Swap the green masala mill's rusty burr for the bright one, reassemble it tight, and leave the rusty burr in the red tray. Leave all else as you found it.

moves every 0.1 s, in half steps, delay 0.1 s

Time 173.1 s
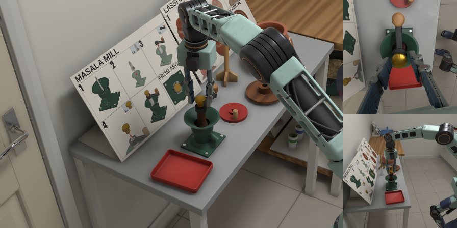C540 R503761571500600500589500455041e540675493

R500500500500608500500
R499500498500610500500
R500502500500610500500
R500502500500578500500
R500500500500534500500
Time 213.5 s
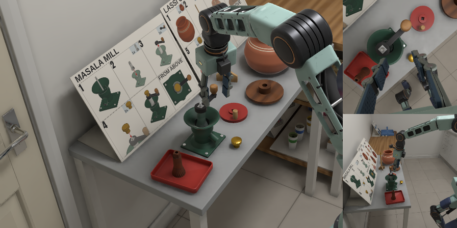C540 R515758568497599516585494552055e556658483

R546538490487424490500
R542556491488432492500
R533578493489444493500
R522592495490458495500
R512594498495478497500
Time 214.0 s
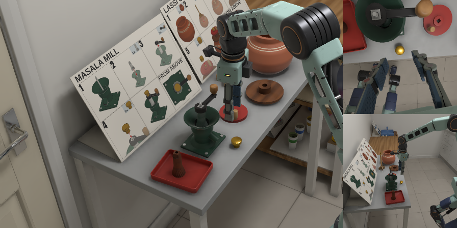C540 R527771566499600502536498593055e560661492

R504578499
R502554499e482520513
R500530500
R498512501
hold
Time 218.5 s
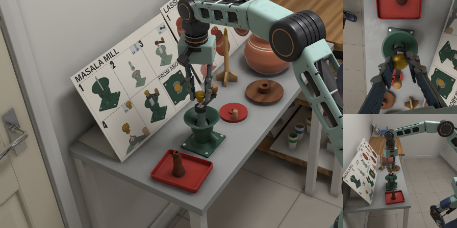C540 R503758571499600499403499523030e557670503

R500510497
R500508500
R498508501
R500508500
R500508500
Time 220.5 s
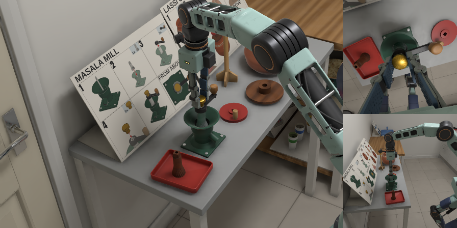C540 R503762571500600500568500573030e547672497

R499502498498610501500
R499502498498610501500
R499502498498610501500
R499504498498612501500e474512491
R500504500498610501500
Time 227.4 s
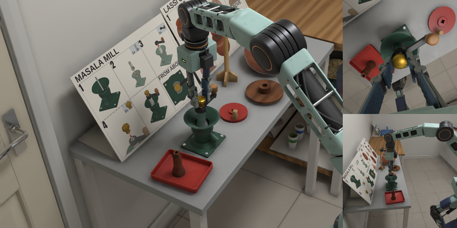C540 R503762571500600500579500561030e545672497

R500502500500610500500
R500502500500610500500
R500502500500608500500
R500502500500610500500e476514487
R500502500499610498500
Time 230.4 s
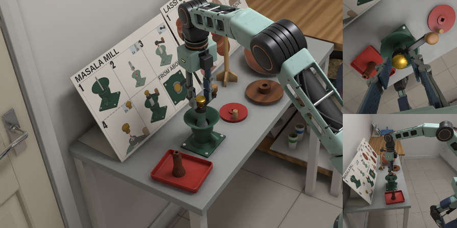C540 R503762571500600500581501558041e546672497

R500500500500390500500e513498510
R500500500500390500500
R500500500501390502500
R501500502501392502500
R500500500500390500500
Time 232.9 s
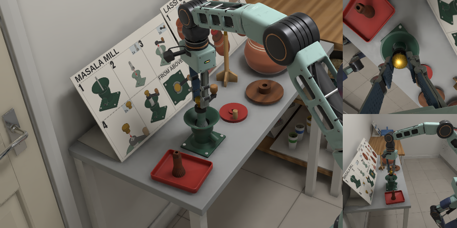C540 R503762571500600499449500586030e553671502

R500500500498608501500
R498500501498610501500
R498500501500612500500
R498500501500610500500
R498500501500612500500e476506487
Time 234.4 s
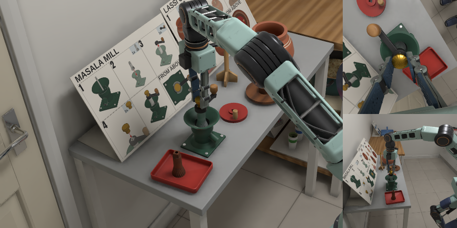C540 R502762571499600500546500411030e537676492

R500500500499594498500
R502500499499552498500
hold
hold
R502500499497500500511
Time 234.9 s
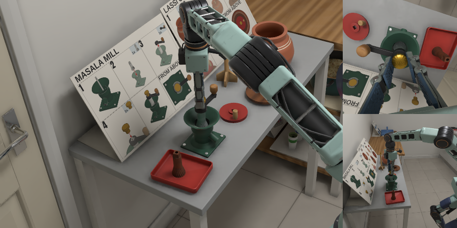C540 R502762572499600500495500400030e534678490

hold
hold
hold
R498500501500498500500
R501500502500464500500
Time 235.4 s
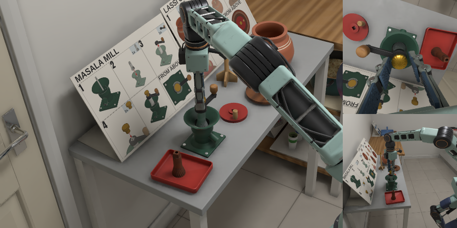C540 R502762571499600499495499400041e534678491

R501500502500418500500
R500500500501396502500
R499500498501392502500e514488504
R500500500501388502500
R500500500500390500500
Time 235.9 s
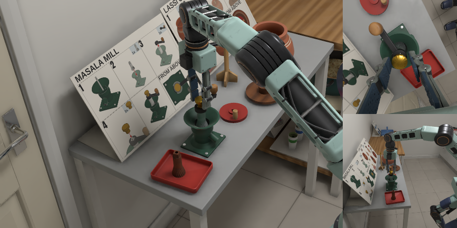C540 R503762571500600499569500427041e538676492

R500498500500392500500
R498498501501392502500
R500500500501390502500
R500500500500392500500
R500500500500390500500
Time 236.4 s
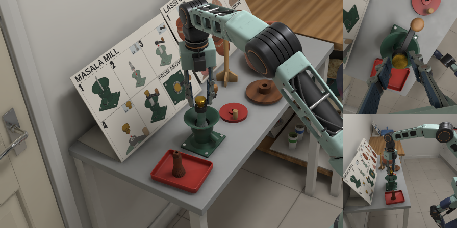C540 R503762571499600500598501521041e543673495

R500502500500390500500
R500500500501392502500
R500500500501390502500
R501500502500390500500e512498508
R500500500502392499500
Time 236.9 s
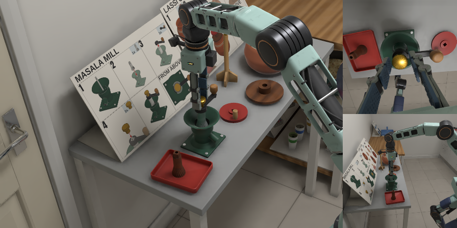C540 R503762571499600500532501595041e549671499

R499500498502392499500
R502500499500390500500
R501500502500390500500
R501500502500390500500
R500500500500390500500
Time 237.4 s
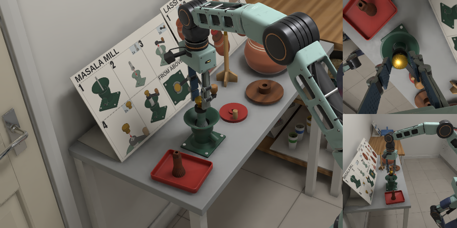C540 R503762571499600499436500576041e553671502

R500500500500392500500
R500500500500426500500
R500500500500470500500
hold
R500500500500500500480
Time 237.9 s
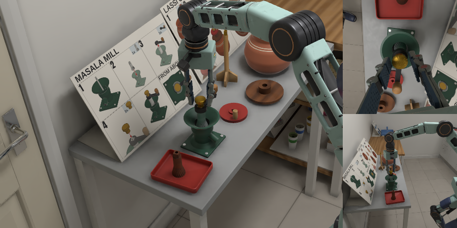C540 R503762571500600499403500523041e557671505

hold
R500500500
hold
hold
hold
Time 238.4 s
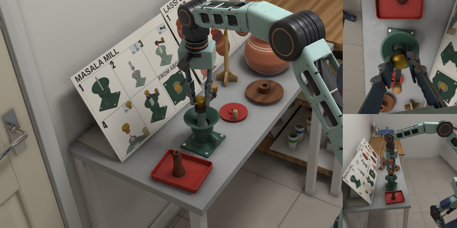C540 R503762571500600499403500522030e557671505

R500500500500504500500
R500500500500538500500
R500500500500580500500
R500500500500604500500
R500500500500610500500
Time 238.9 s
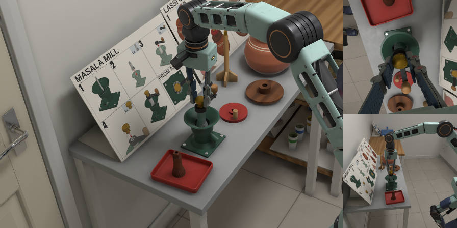C540 R503762571500600499419500558030e556671504

R500500500500610500500
R500500500500610500500
R500500500500612500500e476504484
R500500500500612500500
R500500500500608500500
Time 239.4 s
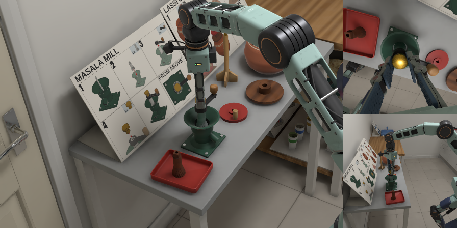C540 R503762571499600500509500600030e551671500

R500500500500608500500
R500500500500610500500
R500500500497608500500
R500500500497608500500
R500500500500610500500
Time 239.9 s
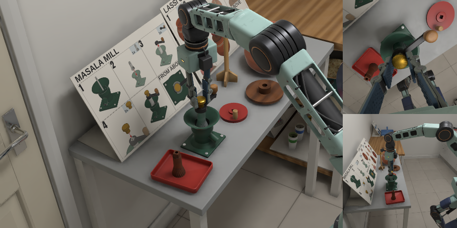C540 R503762571500600499590500544030e546673497

R500500500500610500500
R500500500500612500500e476510487
R500500500500610500500
R500500500500610500500
R500500500499610498500
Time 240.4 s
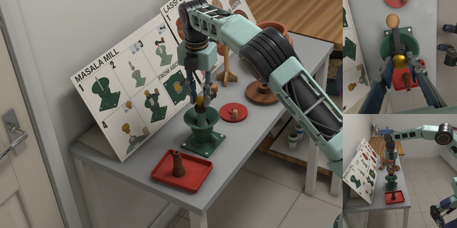C540 R503762571500600500583500445030e540675494

R500500500499608498500
R500500500499608498500
R500500500499608498500
R500500500499574498500
R500500500499528498500
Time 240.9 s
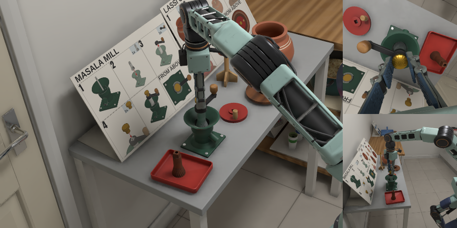C540 R502762572499600500500500400030e535677491

hold
hold
R500500500497500500511
hold
hold
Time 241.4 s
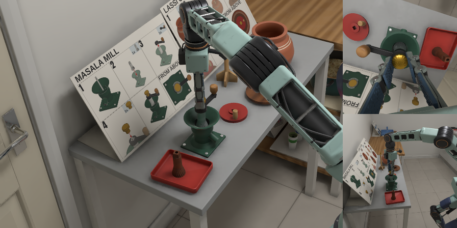C540 R502762572499600500494500400034e534678491

hold
R500500500500482500500
R500500500500440500500e506496500
R502500499501406502500
R500500500501392502500
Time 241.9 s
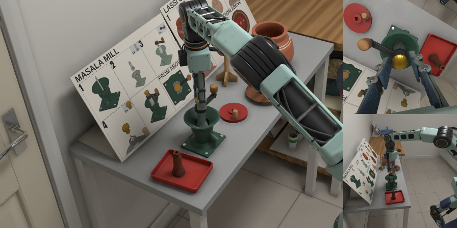C540 R502762572500600499524499403041e535678491

R500500500500392500500
R500500500500390500500
R500500500501390502500
R500498500501390502500
R500500500500390500500
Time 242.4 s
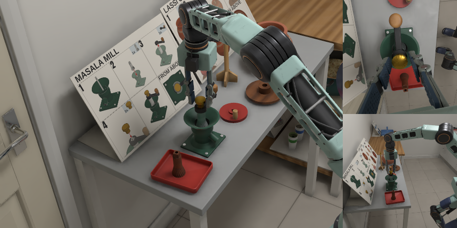C540 R503762571499600500595500470041e541674494

R500500500500388500500
R500500500500390500500e515494508
R500500500500392500500
R498502501500392500500
R501500502501392502500
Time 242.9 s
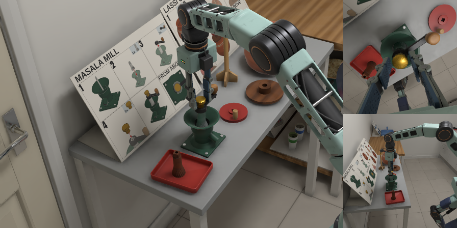C540 R502763571500600499575500566041e546673497

R500498500501390502500
R500498500500392500500
R500502500500390500500
R500502500500390500500
R500500500500390500500
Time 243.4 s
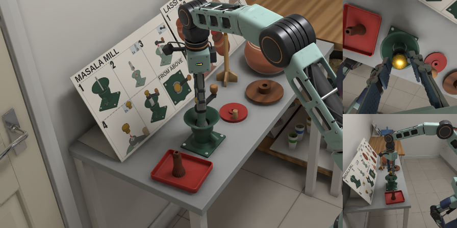C540 R503763571499600499492501600041e551671501

R500500500500390500500
R500500500500390500500e514500507
R500500500500392500500
R500500500500406500500
R500500500500448500500
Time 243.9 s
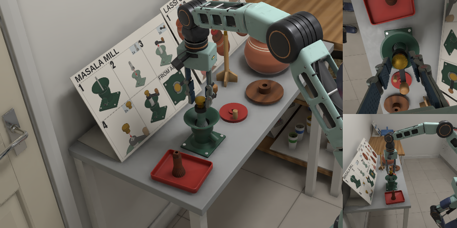C540 R502763571500600499407500536041e556671504

R500500500501484502500
hold
R500500500500502500480
R500500500
R500500500500500500500
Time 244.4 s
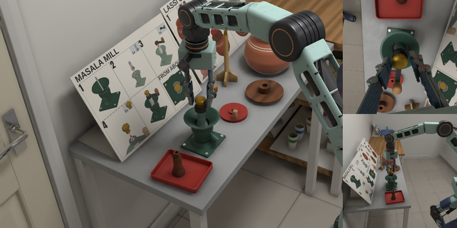C540 R503763571499600499403499523041e557671505

hold
R500500500
hold
R500500500500518500500
R500500500500560500500
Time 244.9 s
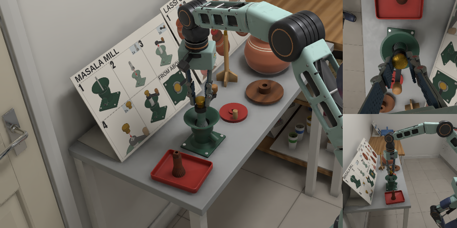C540 R503763571499600499403500524030e557671505

R500500500500594500500
R500500500500608500500
R500500500500608500500
R500500500500610500500
R500500500500610500500
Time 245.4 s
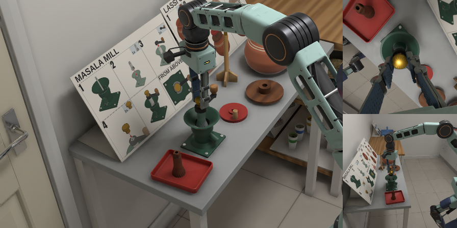C540 R503763571499600500459500591030e553671502

R500500500500608500500
R500500500500608500500
R500500500498612501500
R500500500498608501500e476508487
R500500500498610501500
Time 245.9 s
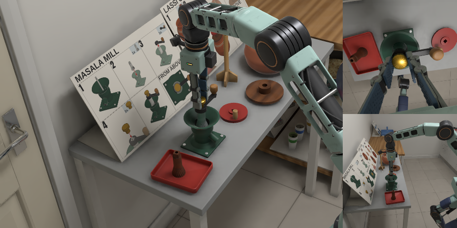C540 R503763571499600500557500582030e549672498

R500500500499610498500
R500500500497610500500
R500500500500608500500
R500500500500610500500
R500500500500608500500
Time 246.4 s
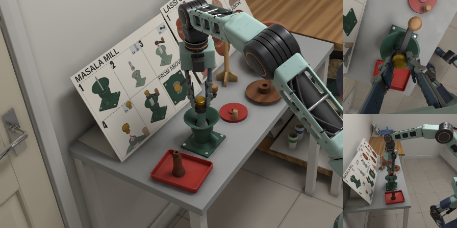C540 R503763571500600500600500493030e543674495

R500500500500608500500
R500500500499610498500
R500500500499610498500
R500500500499610498500e475516490
R500500500499610498500
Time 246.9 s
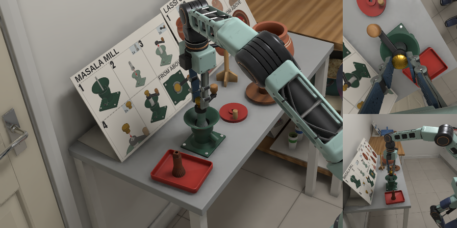C540 R502762572499600500546500411030e538676492

R500500500499592498500
R500500500499550498500
hold
hold
R500500500497500500511
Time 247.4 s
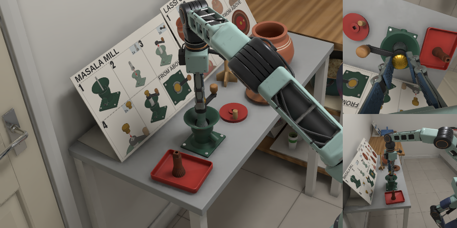C540 R502762572500600500494500400030e534678490

hold
hold
hold
R500500500500496500500
R500500500500462500500
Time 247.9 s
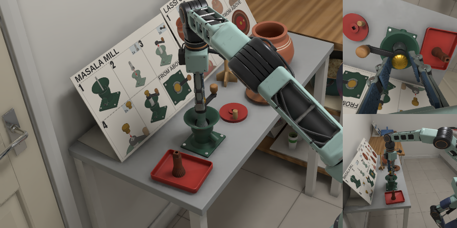C540 R502762572500600499494499400041e534679491

R500500500501420502500
R501500502501396502500
R503498500500390500500
R500498500500390500500
R499500498501390502500e515490505
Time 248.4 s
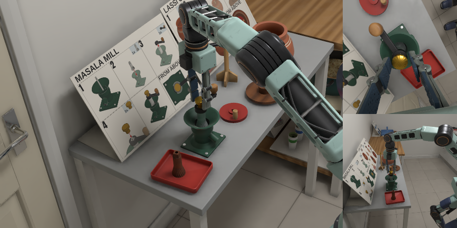C540 R503762572500600499568499427041e538676493

R500500500501390502500
R500500500500390500500
R501500502500390500500
R500500500500388500500
R500498500501390502500
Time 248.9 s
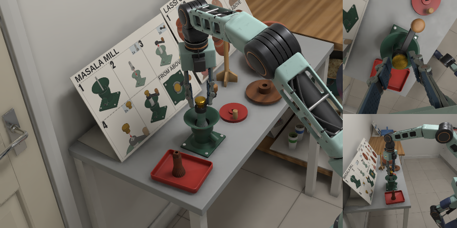C540 R503763572500600500598500521041e543674495

R500500500501390502500
R500500500500392500500
R500500500500392500500
R500500500500390500500
R502500499500388500500
